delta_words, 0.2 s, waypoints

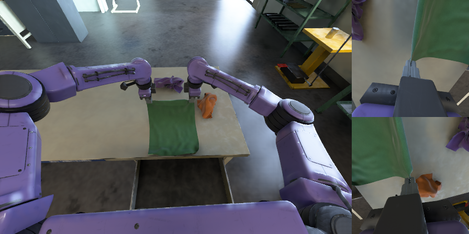R 83 519 484, 0 99 14, -2 -14 99, 3. L -139 519 478, -1 99 14, 3 14 -99, 3. Base. Head -3 54. Camera 1476, 0 81 58, 100 0 0

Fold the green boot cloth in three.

R left 1 down 25 away 26 tipaway 0 close 3 L left 1 down 25 away 26 tipaway 0 close 1 B500500500
